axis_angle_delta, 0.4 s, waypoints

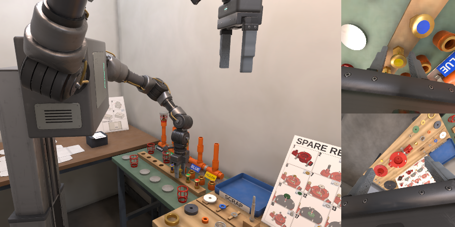R 461 -345 641, 0 0 -100, 0 100 0, 110. L 461 311 33, 0 0 -100, 69 72 0, 46. Base. Camera 268 -837 668, 12 96 -25, 99 -12 1

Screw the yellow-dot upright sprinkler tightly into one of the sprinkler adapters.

right position: 0.0 0.0 0.0
left position: 0.0 0.0 0.0; gripper: 0.0
base: 0.0 0.0 0.0
